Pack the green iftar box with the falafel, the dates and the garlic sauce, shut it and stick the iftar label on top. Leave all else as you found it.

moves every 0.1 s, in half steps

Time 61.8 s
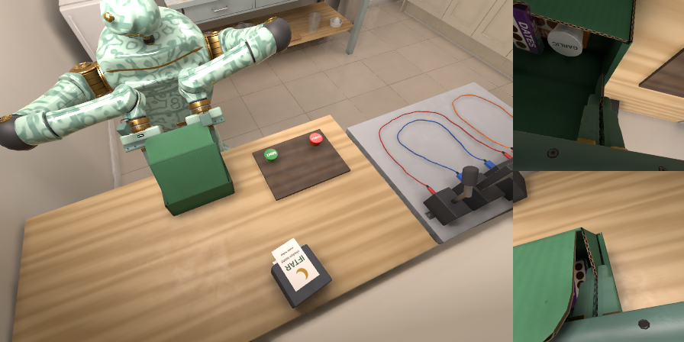C557 R424655348527570433406502465002e342616356 L468655366529569434591501541002e516597430

hold
R501508498
R501508498
L496506499504504501528
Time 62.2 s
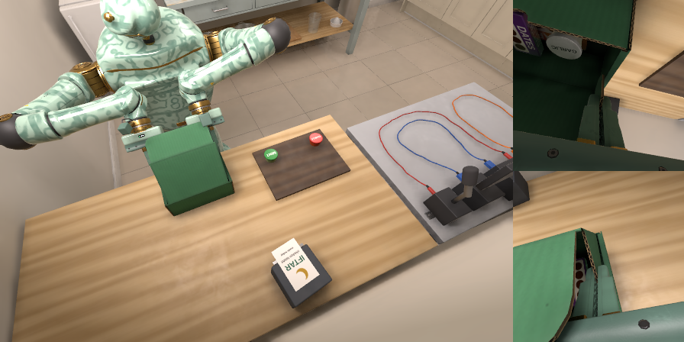C557 R423656348527568432406502465002e342615357 L468656367529568433591501541002e515597429

hold
hold
L502502499
L502498501
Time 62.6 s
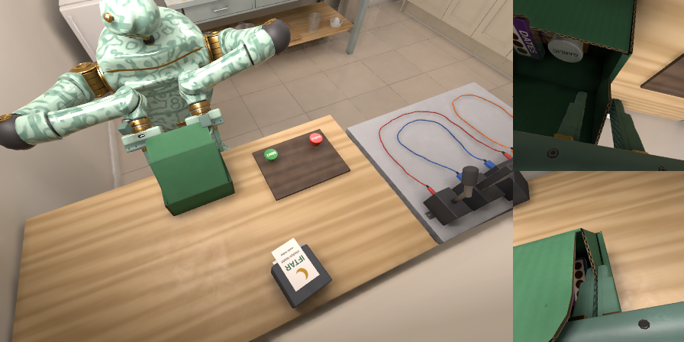C557 R423656348527568432407502465002e342615357 L467657367528569433592501539030e516598429

L497488512
L490474524
L483458541
L480442553502502499500
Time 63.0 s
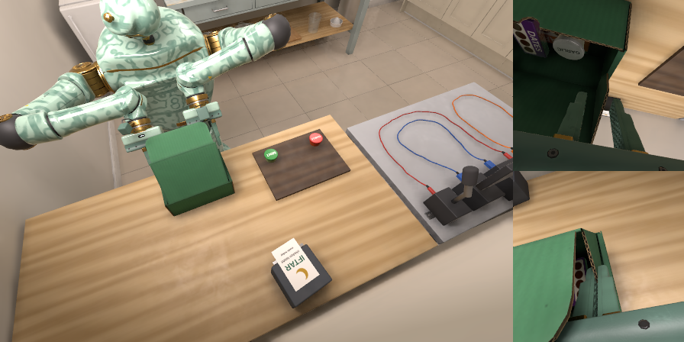C557 R423656348527568432407502465002e342615357 L465651372528569433592501539030e515594432

L486426554508514494500
L496414547514526485500
L509408537518538478500
L515408529521544474520
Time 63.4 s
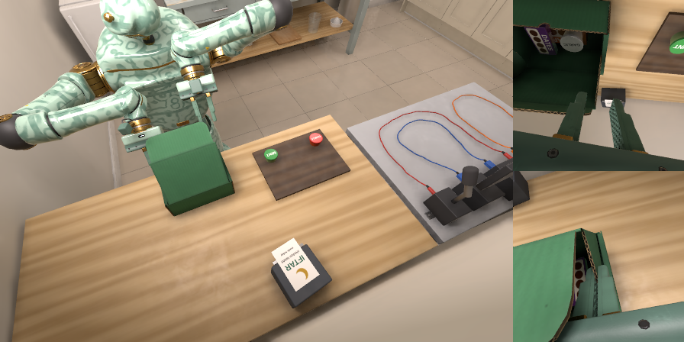C557 R424656348527568432407502465002e342615357 L464634382523572435597489522030e518586444

L511418515524548473500e514484549
L500432500524550473500e503496513
L485456479524550473500e484494483
L471476459524548471500e466486462
